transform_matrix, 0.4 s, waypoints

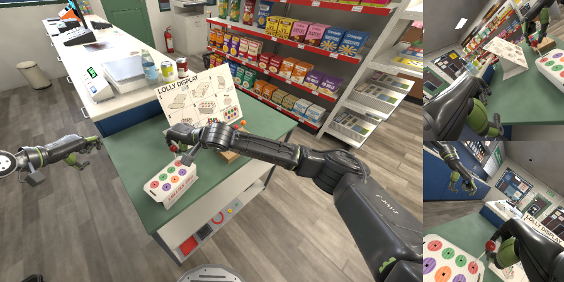R 497 148 937, 19 37 -91, 52 74 41, 10, tips 16 29 124, 16 65 125, 7 45 63, -10 43 56, -22 42 51. L 457 417 927, 33 -17 -93, -83 42 -37, 28, tips 16 -17 107, 16 -77 108, 6 -44 74, -10 -41 66, -22 -39 59. Base. Camera 103 5 1382, 69 2 -72, 2 -100 0
right matrix: -0.829 0.525 0.194 0.497 0.557 0.744 0.368 0.148 0.049 0.414 -0.909 0.937; gripper: 0.010; thumb: 0.016 0.029 0.124; index: 0.016 0.065 0.125; middle: 0.007 0.045 0.063; ring: -0.010 0.043 0.056; little: -0.022 0.042 0.051
left matrix: -0.449 -0.829 0.332 0.457 -0.893 0.416 -0.169 0.417 0.002 -0.373 -0.928 0.927; gripper: 0.028; thumb: 0.016 -0.017 0.107; index: 0.016 -0.077 0.108; middle: 0.006 -0.044 0.074; ring: -0.010 -0.041 0.066; little: -0.022 -0.039 0.059
base: 0.000 0.000 0.000

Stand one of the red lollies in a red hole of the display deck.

right matrix: -0.829 0.525 0.194 0.497 0.557 0.744 0.369 0.144 0.050 0.414 -0.909 0.936; gripper: 0.000; thumb: 0.017 0.039 0.121; index: 0.017 0.055 0.123; ring: -0.010 0.042 0.056; little: -0.021 0.042 0.051
left matrix: -0.449 -0.833 0.324 0.458 -0.893 0.416 -0.169 0.417 0.006 -0.365 -0.931 0.927; thumb: 0.015 -0.017 0.107; index: 0.016 -0.076 0.107; ring: -0.010 -0.041 0.065; little: -0.021 -0.040 0.058
base: 0.000 0.000 0.001
